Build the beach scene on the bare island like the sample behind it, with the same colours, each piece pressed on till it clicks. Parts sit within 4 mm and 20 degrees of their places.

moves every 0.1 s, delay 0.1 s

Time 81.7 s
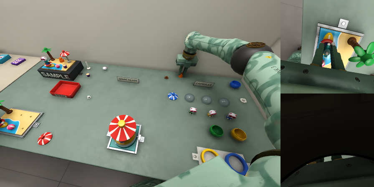C550 R566622391500600500600500491015e579549322 L335615303500600500517500599018e372544243 E480550

hold
L500504499
L500503499
L500501499
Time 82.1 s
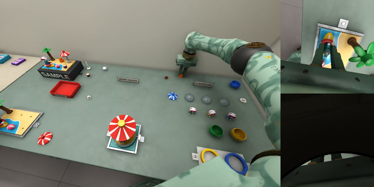C550 R566623391500600500600500491015e579549322 L335616303500600500517500599018e372544243 E480550

hold
hold
R500490500 L500500499500499500510
R500479499
R501467496 L500499500
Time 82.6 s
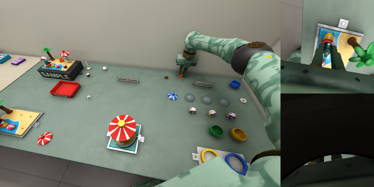C550 R566621391500600500600500491015e579548322 L335616303500600500517500599028e371544242 E480550

R504461490e521476493 L501497499
R511465475e538475483 L501491499
R517473458e551480472 L500483499
R520484449 L500474500
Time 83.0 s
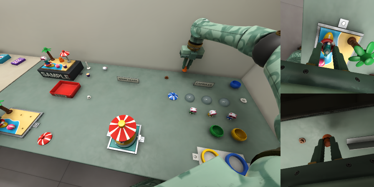C550 R568606385501600501600499491015e591538317 L336614303500600500516500599028e371543242 E480550

R520492446 L500469499
R519497449 L500470500
R518498452 L500473500
R516498459499500500500 L501479500
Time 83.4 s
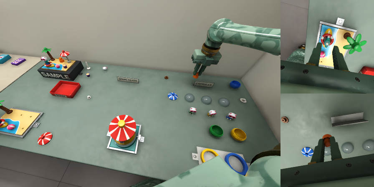C550 R576602363500600501600500491015e612536301 L335602303500600500516500599028e370538241 E480550

R513498466 L500484499
R509499475 L500491499
R507499482
R504500490 L500500500
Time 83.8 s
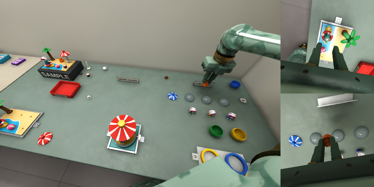C550 R581601349500600501600500491015e621538289 L335595303500600500516500599028e370535240 E480550

hold
hold
hold
hold
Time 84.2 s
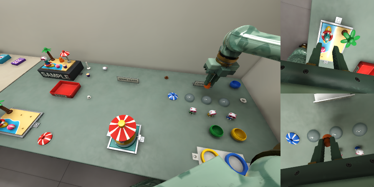C550 R582601346500600500600500491015e623539287 L336595303500600500516500599028e370535240 E480550

B501501501
B503502504
B505504509
B508507513
B511509517
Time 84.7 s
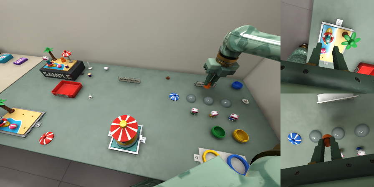C550 R582601346500600500600500491015e622539287 L335595303500600500516500599028e370535240 E480550

B514511521
B516513525
B518516529
B520517532
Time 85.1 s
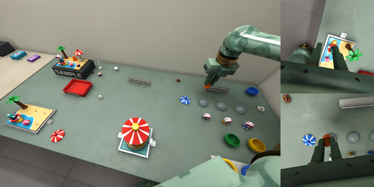C550 R582601346500600500600500491015e622539287 L335595303500600500516500599028e370535240 E480550

B521518534
B522519536
B524520537
B525521538
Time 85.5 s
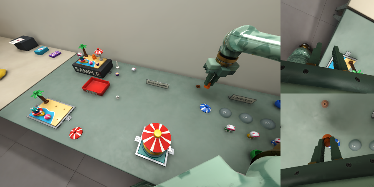C550 R582601346500600500600500491015e622539287 L335595303500600500516500599028e370535240 E480550

B524521539
B524521539
B524521538
B523520537
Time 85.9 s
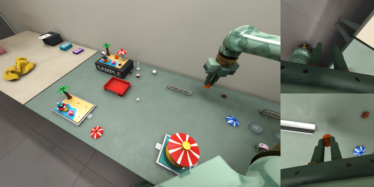C550 R582601346500600500600500491015e623539287 L336595303500600500516500599028e370535240 E480550

B522519536
B521518534
B520517531
B518515528
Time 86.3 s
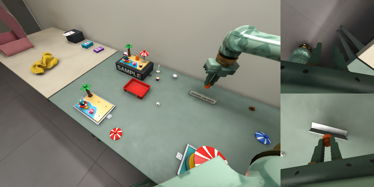C550 R582601346500600500600500491015e623539287 L336595303500600500516500599028e370535240 E480550

B516513525
B513511521
B511509516
B508506512
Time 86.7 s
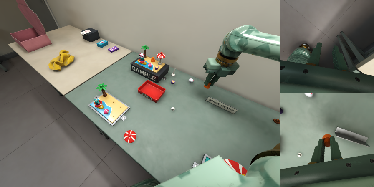C550 R582601346500600500600500491015e623539287 L336595303500600500516500599028e370535240 E480550

B505504508
B502502504
R501499499
hold
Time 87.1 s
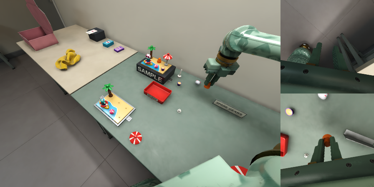C550 R582601346500600500600500491015e623539287 L336595303500600500516500599028e370535240 E480550

hold
hold
R488500498500501500500 L511501496500504500506
R475501496500503500500 L524502492500508500500
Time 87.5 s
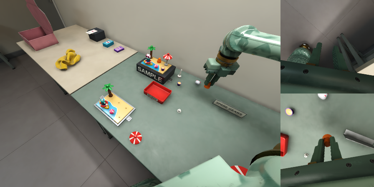C550 R582601346500600500600500491015e623539287 L336595303500600500516500599028e370535240 E480550

R463502495500505500500 L535503487500512500500
R453503495500506501500 L544504484500516500500
R447504494500507501500 L549505483500518499500
R444504493500507500500 L553506482500519499500
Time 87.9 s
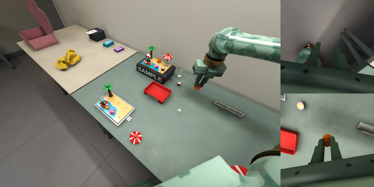C550 R567602345500600500599500484015e618538295 L350597299499600500533500594034e366534228 E480550

R443503493500507500500e468492533 L554506481500519499500
R443503493500507501500e466491531 L555506481500520499500
R443503493500507501500 L555506481499520499500
R443504493500507501500 L555506481499519499500
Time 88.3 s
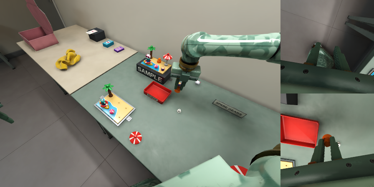C550 R542604342501600500596499473015e604535309 L373600291499600501559500581034e364535220 E480550

R443504494500507501500 L554506481500519499500
R443503494500507501500 L554506481500519499500
R443503494500508501500 L551506482499518499500
R443504494500508501500 L547505484499517499500e503498516
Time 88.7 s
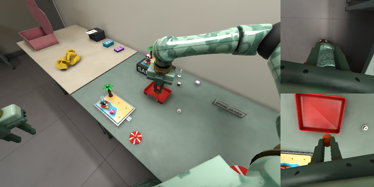C550 R516606340501600500593499463015e583533321 L397603283499600500580500560034e364536220 E480550

R443504494500507501500 L541504486500515499500
R444503494500507501500 L533503488500512499500
R446502494501507501500 L525502491500509499500
R450503494501506501500 L518502494500506500500
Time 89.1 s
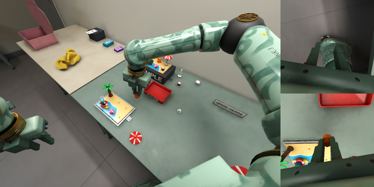C550 R491607337500600499588499452015e559533326 L415604277500600500591500541034e365535226 E480550

R458503496500505501500 L510501497500503500500
R466502497500504501500
R475500498500503501500
R482500499500502500500
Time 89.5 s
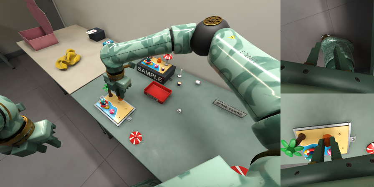C550 R472609335500600500584500445015e541535325 L420605276500600500593500536034e366535229 E480550

R491500500
R498499500501501500500
hold
hold
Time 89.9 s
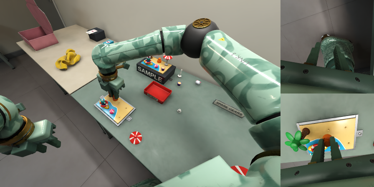C550 R467609334500600500583500444015e536535324 L420605276500600500593500536034e366535229 E480550

R500500500
hold
hold
hold
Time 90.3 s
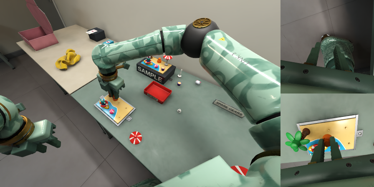C550 R467609335500600500582500443015e536535324 L420605276500600500593500536034e366535229 E480550

R504508501
R507516502
R507518502499500501500
R504515502
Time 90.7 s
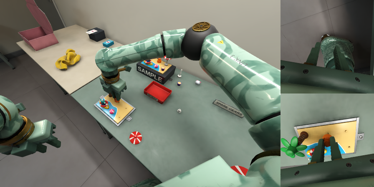C550 R469614335500600500582500443015e536537324 L420605276500600500593500536034e366535229 E480550

R502510501
R501506500
R501505499
R500504499
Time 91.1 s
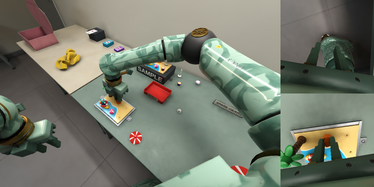C550 R470618336500600500582500443015e537541325 L420605276500600500593500536034e366535229 E480550

R500506500
R500504500
R500504500
hold
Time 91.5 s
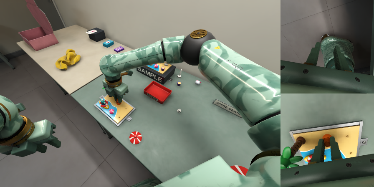C550 R470619336500600500582500443015e537542325 L420605276500600500593500536034e366535230 E480550

R500502500
R500500500
hold
hold
R500500500500500500510 L511500501
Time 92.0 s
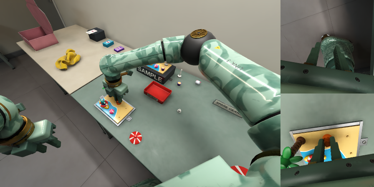C550 R470619336500600500582500443015e537541325 L420605276500600500593500536034e366535229 E480550

R500499500 L524501504
L535502508
R501497500 L543503509
R501490499500499500500 L549504510
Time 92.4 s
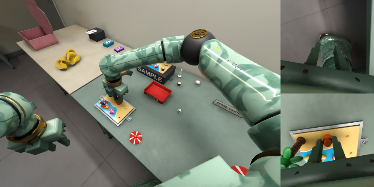C550 R470619336500600499582500443025e537541325 L429606278500600500593500536034e370534239 E480550

R503481500500497500500 L552503511
R514477505501492500500 L554503511
R527477511501488500520 L554504511
R540486516500485500500 L555504511
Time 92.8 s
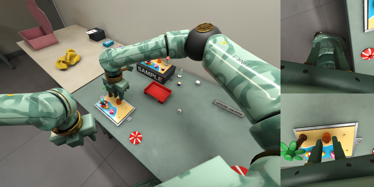C550 R472612337500600500586500449025e541537325 L452608283500600500593500536034e386533262 E480550

R550495520500483500500 L554503511
R553501521500482500500 L550503511
R553502521500482500500 L546503510e543507521
R553503521500483499500 L539502508e536507515
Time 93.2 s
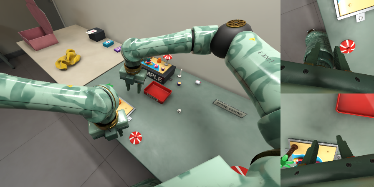C550 R493609345499600500596501472045e560537326 L475609288500600500593500536034e407533277 E480550

R553504520500483499500 L532502507500500500500e531505511
R553503521500482499500 L524501505
R553503521500482500500 L517501503
R552503521501483500500 L509500502
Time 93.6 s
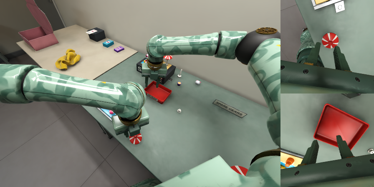C550 R516611354500600499600500499045e579540322 L489611291499600500593501536034e421536282 E480550

R553503521501483499500 L502499500500500499500
R550503520500483499500
R546502519500484500500 L500500500
R539502516501487500500 L500500500
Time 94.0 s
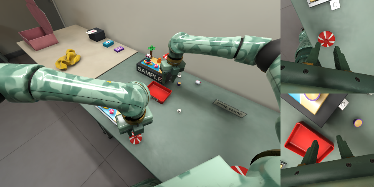C550 R540612363500600499597501525045e592543317 L492611291500600500593500536034e423536283 E480550

R532502512501490499500
R524501509501492499500e506498496
R516500507501494500500
R508500503
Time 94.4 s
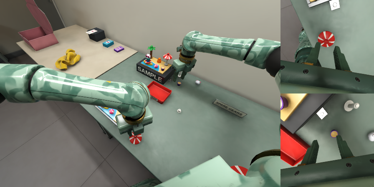C550 R554613369500600499591501541045e598544313 L492611291500600500593500536034e423536283 E480550

R502500500
R500499500
hold
hold
hold
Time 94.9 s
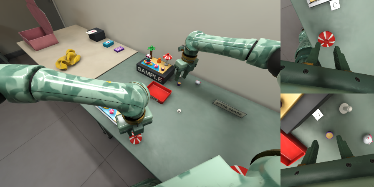C550 R557614370500600500590500543045e598544313 L492611292500600500593500536034e423536283 E480550

R499499499
R498499499
hold
hold
hold
